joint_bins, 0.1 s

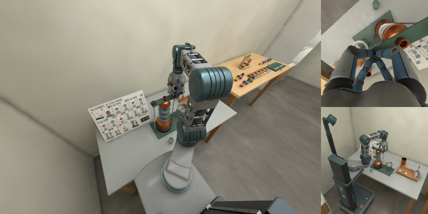R joints 54 -32 -7 108 0 78 -34, 431 -243 361, 1 0 -100, 98 22 1, 21, tips 0 -20 156, 19 0 155, 0 20 156, -20 0 156. Torso joints 587. Base. Camera 7 123 837, 57 -34 -75, -51 -86 0

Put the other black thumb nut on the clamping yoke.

122 137 126 130 129 128 166 9 128 128 128 128 128 128 128 128 128 128 128 128 128 128 128 128
